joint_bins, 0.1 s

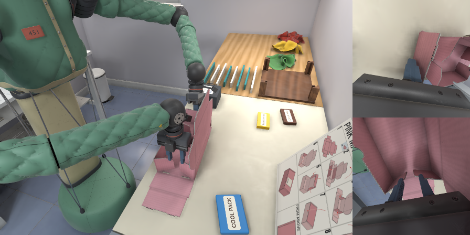R joints 70 25 -90 96 70 -83 -32, 746 25 77, 1 0 -100, 97 24 1, 39. L joints 45 66 -71 115 69 -53 65, 651 309 45, 21 -35 -91, 25 -88 40, 0. Torso joints 783. Base. Camera 1113 -410 699, -50 62 -61, 80 59 -6

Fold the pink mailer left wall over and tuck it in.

128 128 128 128 128 128 128 94 129 127 130 130 129 127 130 0 128 128 128 128
